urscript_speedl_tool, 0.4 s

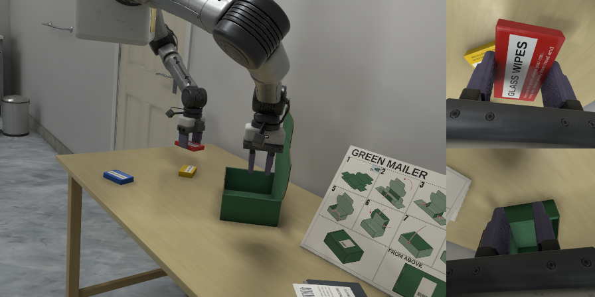R 129 334 1052, 0 100 0, -100 0 4, 30. L -73 446 1609, 0 100 0, 64 0 77, 57. Base. Camera 542, 3 27 96, 99 -11 0

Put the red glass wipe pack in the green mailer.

speedl(in_tool([0.000, 0.000, 0.000, 0.00, 0.00, 0.00]), a=5) # right
rq_move(173) # right
speedl(in_tool([-0.216, -0.041, -0.039, 0.02, 0.00, -0.46]), a=5) # left
rq_move(108) # left
set_base([0.000, 0.000, 0.000])
